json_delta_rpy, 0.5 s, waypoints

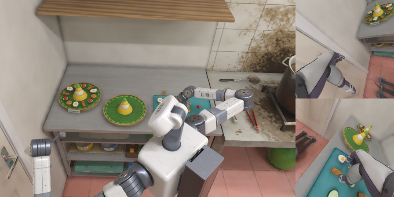R 359 -408 60, 0 0 -100, 76 65 0, 23, tips 15 20 124, 15 74 126, 6 43 74, -10 40 65, -22 40 59. L 491 386 245, 0 0 -100, -100 0 0, 96, tips 15 12 123, 21 -106 124, 4 -106 125, -13 -107 122, -28 -104 102. Base. Camera -299 550 1268, 49 -54 -68, -72 -70 4

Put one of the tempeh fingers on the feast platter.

{"right": {"position": {"x": -5.4, "y": -3.2, "z": -6.3}, "rotation": {"roll": 0.0, "pitch": 0.0, "yaw": 3.0}, "thumb": {"thumb_x": -0.1, "thumb_y": 0.1, "thumb_z": 0.0}, "index": {"index_x": -0.2, "index_y": 0.7, "index_z": 0.0}, "middle": {"middle_x": 0.0, "middle_y": 0.1, "middle_z": 0.2}, "ring": {"ring_x": 0.0, "ring_y": 0.0, "ring_z": 0.1}, "little": {"little_x": 0.3, "little_y": 0.1, "little_z": -0.6}}, "left": {"position": {"x": 0.2, "y": 0.0, "z": -0.1}}, "base": {"forward": -0.1, "left": 0.0, "turn_left": 0.0}}
